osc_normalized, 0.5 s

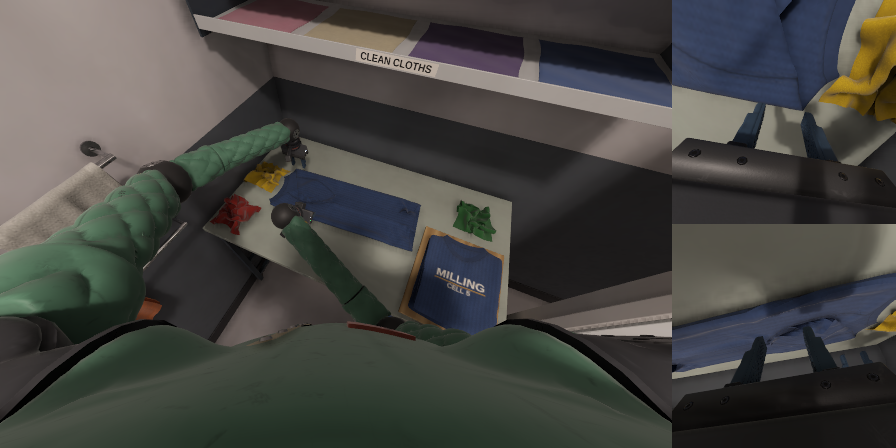R 671 124 879, 60 -24 -76, 37 93 0, 48. L 960 184 878, 11 -5 -99, 37 93 0, 47. Base. Head 0 58. Camera 133 5 1663, 52 0 -85, 0 -100 0

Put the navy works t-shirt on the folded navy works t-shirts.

[0.275, 0.507, -0.052, 0.005, 0.011, -0.004, 0.18, 0.038, -0.016, -0.050, 0.005, 0.004, -0.001, 0.14, 0.000, 0.000, 0.000, 0.000, 0.000]
